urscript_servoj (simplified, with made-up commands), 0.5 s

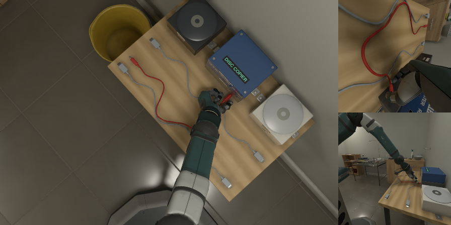R joints 90 47 97 -5 -84, 23 -656 27, -60 -48 -64, 79 -47 -39, 17, tips 13 25 124, 16 68 125, 6 44 69. Torso joints 587. Base. Camera 135 -430 1373, 3 -9 -100, -94 -35 1
servoj([1.5780, 0.8130, 1.6876, -0.0913, -1.4641])
rq_move(211)
set_thumb([0.013, 0.025, 0.124])
set_index([0.016, 0.068, 0.125])
set_middle([0.006, 0.044, 0.069])
set_torso([0.587])
set_base([0.000, 0.000, 0.0000])

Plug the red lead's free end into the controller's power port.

servoj([1.5548, 0.7603, 1.7356, -0.0878, -1.4487])
rq_move(216)
set_thumb([0.015, 0.026, 0.124])
set_index([0.015, 0.068, 0.125])
set_middle([0.006, 0.044, 0.074])
set_base([0.000, 0.000, 0.0004])
